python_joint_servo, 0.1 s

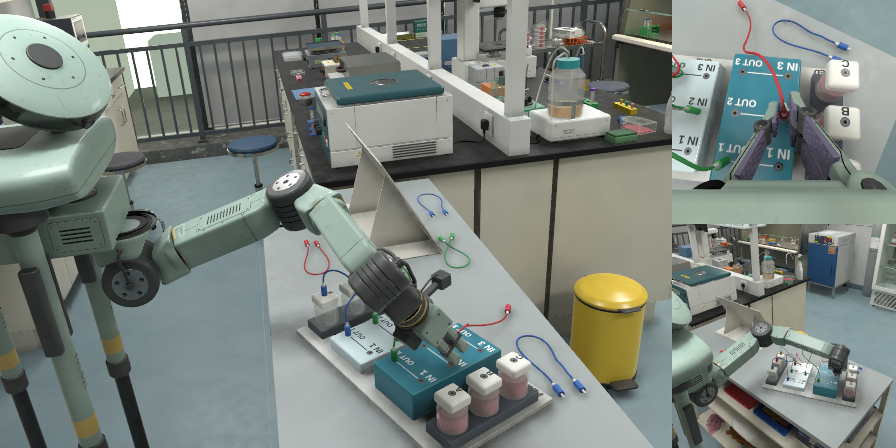R joints -2 110 95 83 106 100 -108, 792 -299 108, 53 31 -79, 50 -87 0, 11. Torso joints 619. Base. Camera 527 -1152 750, 9 91 -41, 99 -14 -8
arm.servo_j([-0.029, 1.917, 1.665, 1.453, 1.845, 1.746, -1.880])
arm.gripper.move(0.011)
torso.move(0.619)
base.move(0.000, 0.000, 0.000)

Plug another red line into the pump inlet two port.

arm.servo_j([-0.027, 1.915, 1.662, 1.451, 1.839, 1.748, -1.883])
arm.gripper.move(0.006)
